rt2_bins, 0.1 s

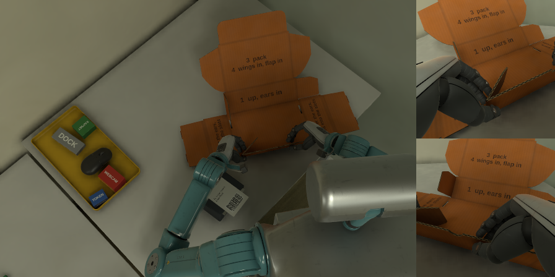R 444 -25 827, 1 61 -79, 100 -2 0, 10, tips 16 35 124, 21 59 125, 4 61 125. L 443 132 814, -3 -55 -83, -100 6 0, 17, tips 16 -32 124, 21 -65 124, 4 -62 126. Base. Camera -79 329 2180, 40 -7 -92, -18 -98 -1

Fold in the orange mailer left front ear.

0 135 121 137 122 122 130 148 128 124 128 128 133 128 128 131 128 130 136 128 137 128 137 132 128 127 129 128 128 128 128 128 129 128 128 128
